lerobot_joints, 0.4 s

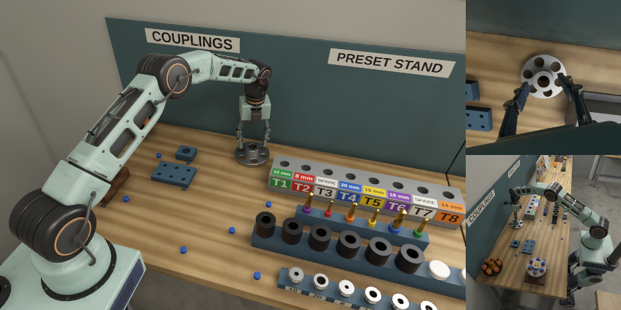R joints 15 61 -13 56 15 62 -50, 665 -225 70, 7 3 -100, 37 -93 0, 72. Torso joints 405. Base. Camera -225 -414 797, 72 21 -66, 28 -96 -1
{"j1.pos": 14.9, "j2.pos": 60.5, "j3.pos": -12.5, "j4.pos": 55.7, "j5.pos": 15.4, "j6.pos": 62.2, "j7.pos": -49.5, "grip.pos": 52, "t1.pos": 404.6, "forward.pos": 0.0, "left.pos": 0.0, "turn_left.pos": 0.0}

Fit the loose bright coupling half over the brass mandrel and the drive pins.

{"j1.pos": 15.0, "j2.pos": 61.7, "j3.pos": -12.3, "j4.pos": 56.0, "j5.pos": 15.5, "j6.pos": 60.6, "j7.pos": -49.7, "grip.pos": 52, "t1.pos": 404.6, "forward.pos": -0.2, "left.pos": -0.2, "turn_left.pos": 0.0}
